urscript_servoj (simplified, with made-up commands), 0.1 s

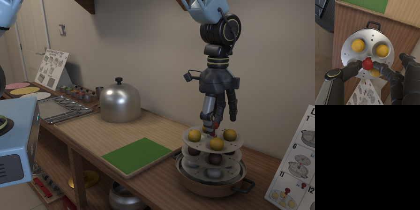R joints 12 30 14 111 -11 41 -26, 671 -14 1018, 0 0 -100, 83 56 0, 24, tips 0 -25 175, 30 96 175, 0 22 177, -30 94 176. Torso joints 566. Camera 260 -597 1328, 34 88 -34, 93 -37 -1
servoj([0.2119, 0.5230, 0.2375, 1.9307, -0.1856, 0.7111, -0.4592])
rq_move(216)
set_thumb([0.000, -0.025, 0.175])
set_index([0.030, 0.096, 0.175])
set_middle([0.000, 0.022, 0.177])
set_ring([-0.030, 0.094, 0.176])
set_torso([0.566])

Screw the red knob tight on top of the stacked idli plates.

servoj([0.1122, 0.5148, 0.1188, 1.9309, -0.0946, 0.7046, -0.0689])
rq_move(241)
set_thumb([0.000, -0.002, 0.166])
set_index([0.030, 0.094, 0.176])
set_middle([0.000, -0.011, 0.161])
